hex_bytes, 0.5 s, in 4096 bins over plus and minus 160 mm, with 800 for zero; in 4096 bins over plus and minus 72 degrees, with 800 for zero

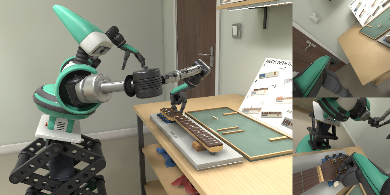R 130 366 1180, 0 100 -1, -81 0 58, 1, tips 14 35 124, 17 58 126, 6 44 70, -10 40 62, -21 40 56. L -83 208 1537, 0 100 0, -97 0 -26, 96, tips 15 12 123, 21 -106 124, 4 -106 125, -13 -107 122, -28 -104 102. Base. Camera 432, -1 25 97, 100 5 0

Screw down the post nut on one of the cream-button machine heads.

7F97F8804805802E7BFEF8008008008008008008008017DD80180D7DA7F97FD7E9800800800800800800000800800800800800800800800800800800800800800800800800800
